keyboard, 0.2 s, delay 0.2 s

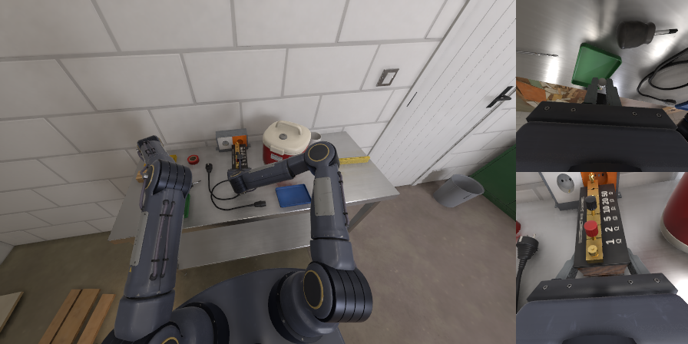R -91 657 597, -9 57 82, 99 0 11, 80. L -349 624 427, 26 90 -36, 87 -6 49, 15. Base. Camera 687, 0 75 66, 100 0 0

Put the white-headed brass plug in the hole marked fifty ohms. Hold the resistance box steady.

R> x12 L> d23 r18 w32 i12 e9 l4 x15
